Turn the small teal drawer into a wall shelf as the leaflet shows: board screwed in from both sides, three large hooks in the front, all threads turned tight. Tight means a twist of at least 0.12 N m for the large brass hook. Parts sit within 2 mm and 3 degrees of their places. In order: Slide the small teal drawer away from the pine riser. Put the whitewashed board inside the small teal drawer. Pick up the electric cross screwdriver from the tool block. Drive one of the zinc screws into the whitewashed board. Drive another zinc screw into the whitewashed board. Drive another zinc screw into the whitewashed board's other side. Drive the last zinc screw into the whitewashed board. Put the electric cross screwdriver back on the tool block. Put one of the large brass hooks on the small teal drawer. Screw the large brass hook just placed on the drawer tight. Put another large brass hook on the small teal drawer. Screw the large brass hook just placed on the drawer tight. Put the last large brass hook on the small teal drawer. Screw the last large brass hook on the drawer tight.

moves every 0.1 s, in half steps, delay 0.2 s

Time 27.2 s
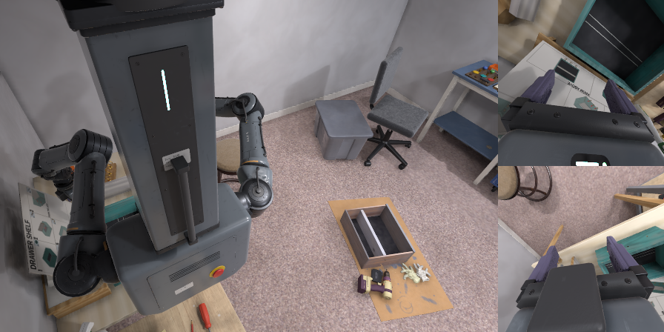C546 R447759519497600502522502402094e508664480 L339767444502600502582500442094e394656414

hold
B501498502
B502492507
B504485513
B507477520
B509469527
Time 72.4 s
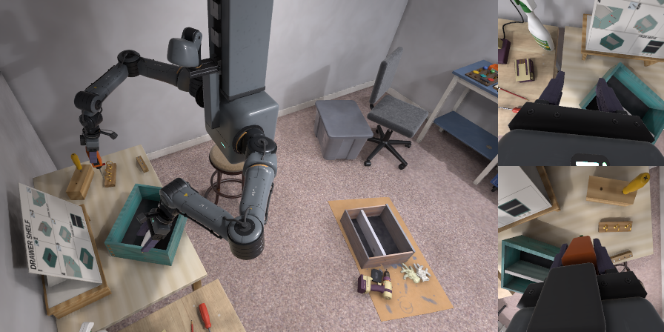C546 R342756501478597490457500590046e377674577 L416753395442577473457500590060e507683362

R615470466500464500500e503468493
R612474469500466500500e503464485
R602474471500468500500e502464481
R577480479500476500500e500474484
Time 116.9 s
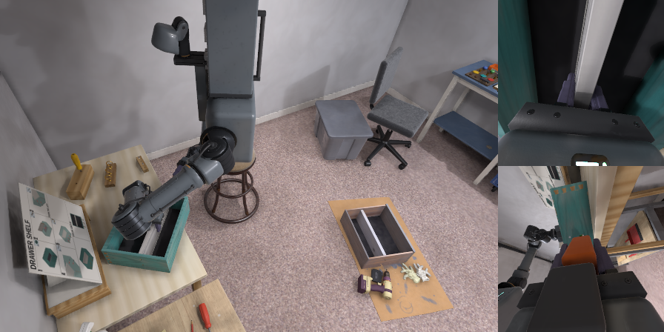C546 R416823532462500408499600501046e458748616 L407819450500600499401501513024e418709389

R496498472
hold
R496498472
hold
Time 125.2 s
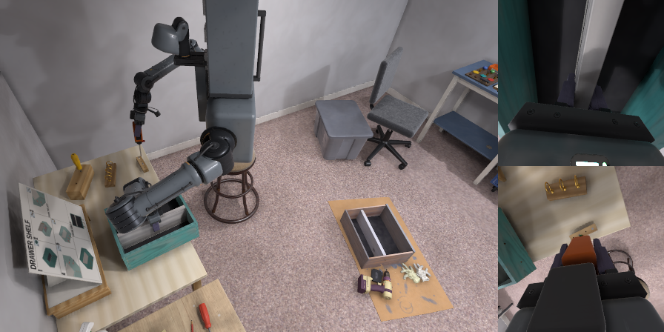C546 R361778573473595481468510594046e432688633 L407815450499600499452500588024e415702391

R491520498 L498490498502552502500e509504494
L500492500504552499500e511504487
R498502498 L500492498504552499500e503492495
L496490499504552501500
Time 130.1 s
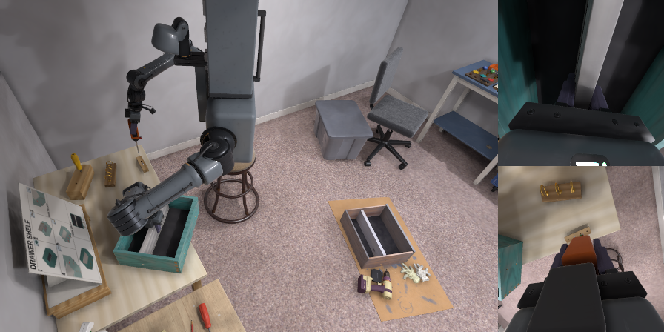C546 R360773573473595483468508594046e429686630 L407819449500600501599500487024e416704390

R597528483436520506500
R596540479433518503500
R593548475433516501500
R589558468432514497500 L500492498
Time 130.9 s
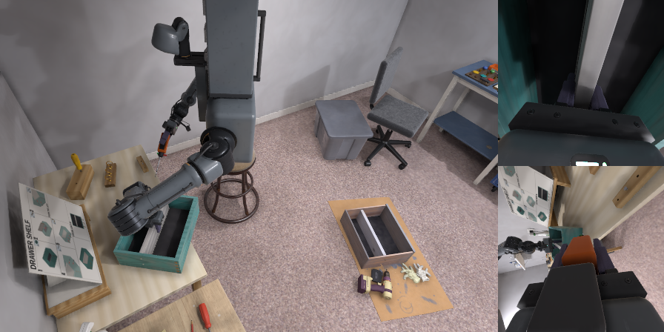C546 R400791562460544420491585551046e467697646 L407819449500600501599500487024e416704390

R564572430444498490500
R548556432457496491500
R527534439474498495500
R510516455487500497500
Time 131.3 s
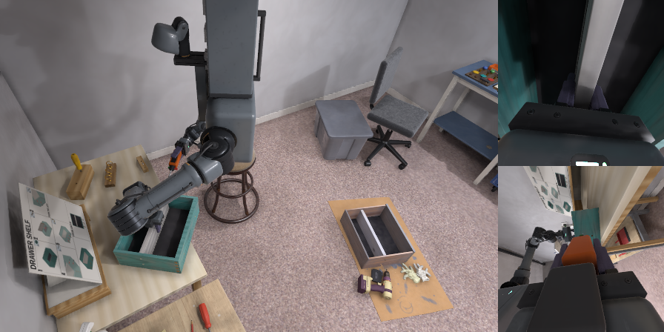C546 R415807548463508408498600510046e456723635 L407819449500600501599500487024e416704390

R502506471
R497502484
R496498493
hold
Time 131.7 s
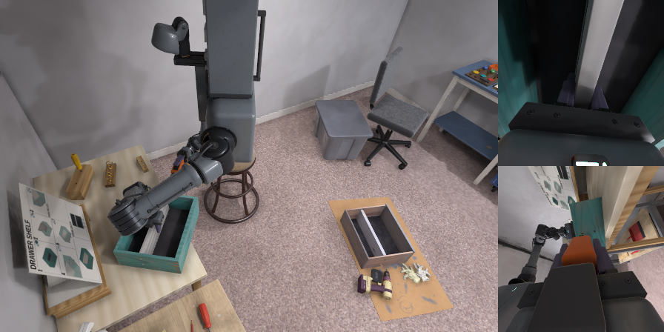C546 R417810539463501407500600501046e456736627 L407819449500600501599500487024e416704390

hold
hold
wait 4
R497498497498500500500
R499498494
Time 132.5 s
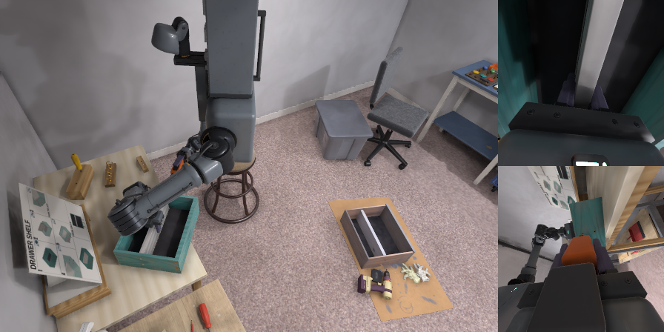C546 R417810539463501407500600501046e456736627 L407819449500600501599500487024e416704390

R498498492
R499498494498500502500
R497498495
R499498494
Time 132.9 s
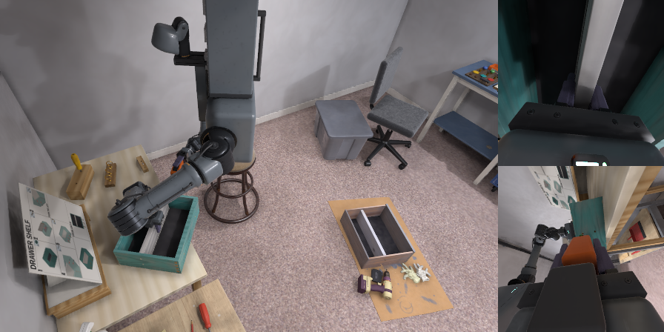C546 R417810538463500407499600500046e456737626 L407819449500600501599500487024e416704390

R497498497
hold
hold
hold
R500498498
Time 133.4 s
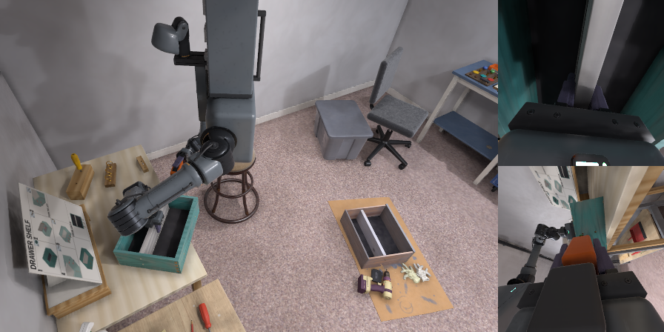C546 R417810537463500407499600500046e456737626 L407819449500600501599500487024e416704390

R499498496498502498500
R497500497
R497500497500500500500
R499498494
R498498492
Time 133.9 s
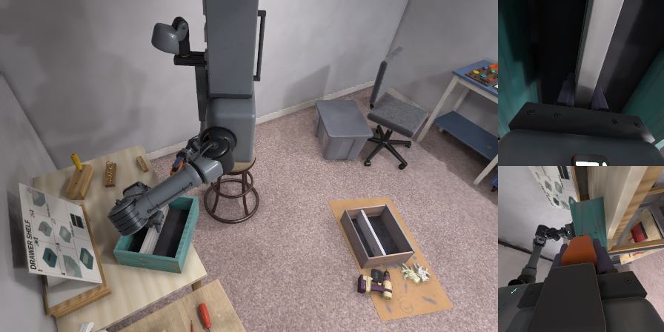C546 R416810537462500407500600500046e456737626 L407819449500600501599500487024e416704390

R498498492
R498498490
R497496488
hold
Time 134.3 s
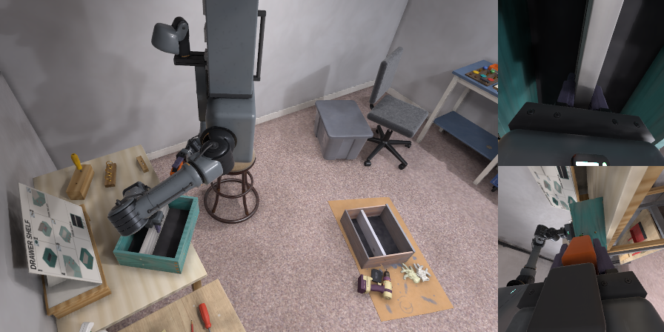C546 R416811536462500407500600500046e456737626 L407819449500600501599500487024e417704390

hold
hold
hold
hold
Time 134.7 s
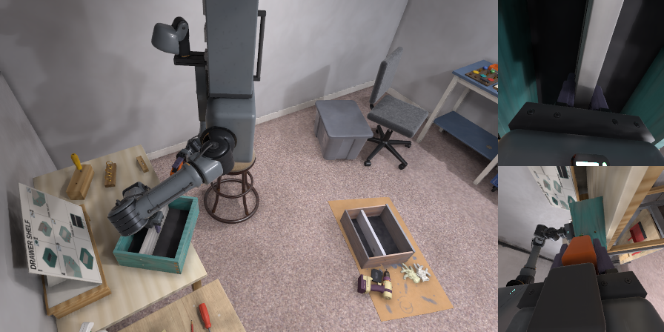C546 R416810536463500407500600501046e455737626 L407819448500600501599500487024e417704389

hold
hold
hold
hold
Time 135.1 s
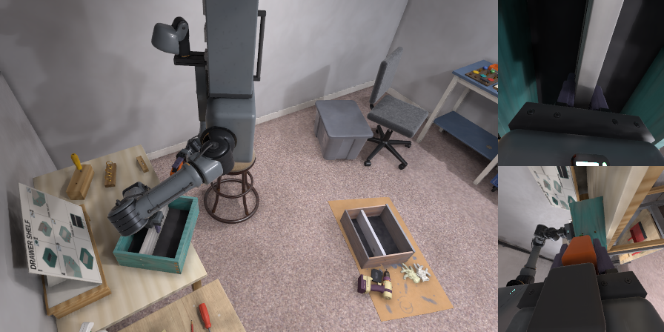C546 R416810535463500407500600500046e455737626 L407819448500600501599500487024e417704389

hold
hold
hold
hold
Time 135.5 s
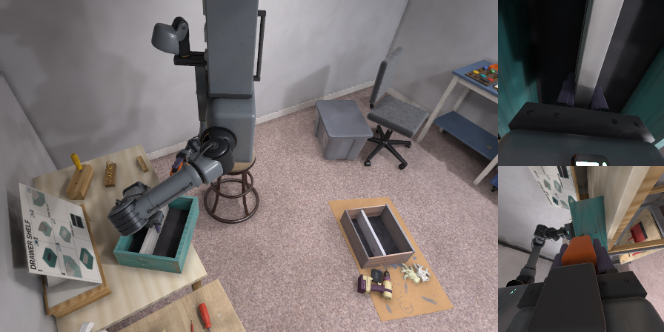C546 R416810535463500407500600500046e455738625 L407819449500600501599500488024e416704390

R497498497
R497498495
R496498491
R495498487
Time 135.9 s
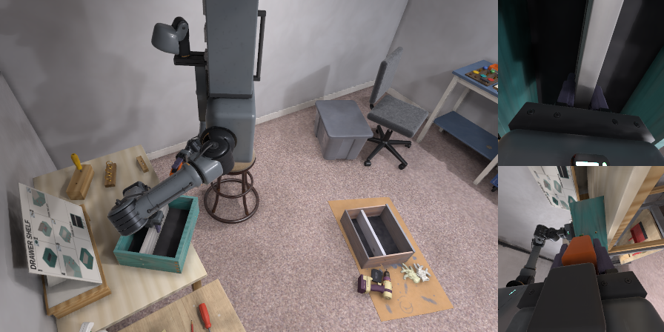C546 R416810534463500407500600500046e455738625 L407819449500600501599500487024e416704390

R495498485
R494498483
R495498479e488506490
R497496476
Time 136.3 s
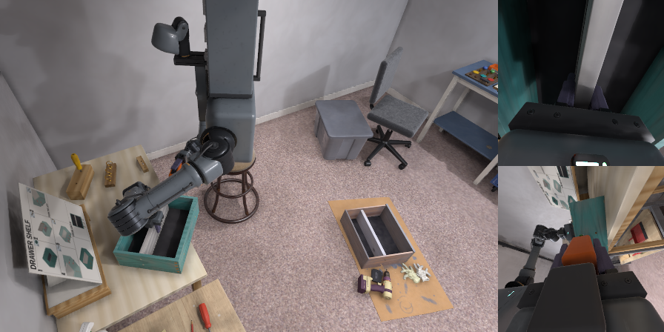C546 R415810532463500407500600500046e454738624 L406819448500600501599500488024e417704389

R496496474500500500500
R496496472
R493496471
R493496471
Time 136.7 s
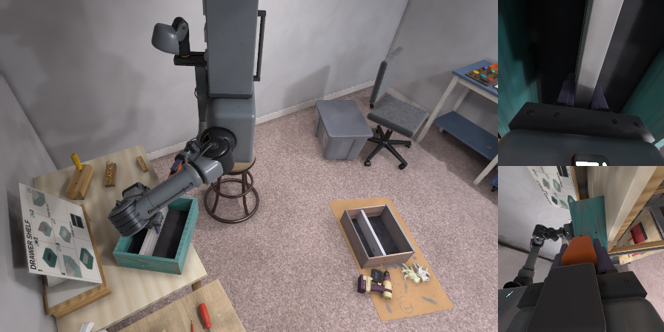C546 R415810531463500407499600501046e453738624 L406819447500600500599500488024e417704389

hold
R496496474
hold
R494498475
